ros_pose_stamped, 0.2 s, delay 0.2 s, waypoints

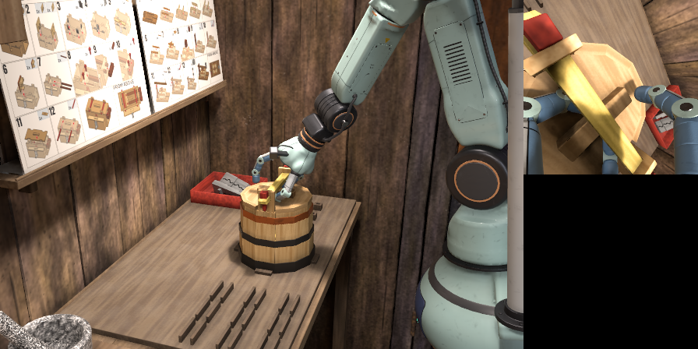R 431 -95 187, 59 -1 -81, 42 -86 31, 50, tips 0 -29 133, 34 20 147, -27 14 133. Base. Camera 52 1042 675, 31 -88 -35, -94 -33 0
pose: {position: {x: 0.4313, y: -0.0949, z: 0.1867}, orientation: {x: 0.916, y: 0.255, z: 0.297, w: 0.085}}
gripper: {position: 0.0498}
thumb: {thumb_x: 0.0000, thumb_y: -0.0295, thumb_z: 0.1329}
index: {index_x: 0.0337, index_y: 0.0196, index_z: 0.1473}
middle: {middle_x: -0.0266, middle_y: 0.0143, middle_z: 0.1332}
base: {forward: 0.0000, left: 0.0000, turn_left: 0.000}

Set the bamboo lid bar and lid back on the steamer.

pose: {position: {x: 0.4047, y: -0.0941, z: 0.1847}, orientation: {x: 0.915, y: 0.253, z: 0.301, w: 0.085}}
gripper: {position: 0.0524}
thumb: {thumb_x: 0.0000, thumb_y: -0.0304, thumb_z: 0.1332}
index: {index_x: 0.0390, index_y: 0.0228, index_z: 0.1472}
middle: {middle_x: -0.0251, middle_y: 0.0146, middle_z: 0.1326}
base: {forward: 0.0000, left: 0.0005, turn_left: 0.000}
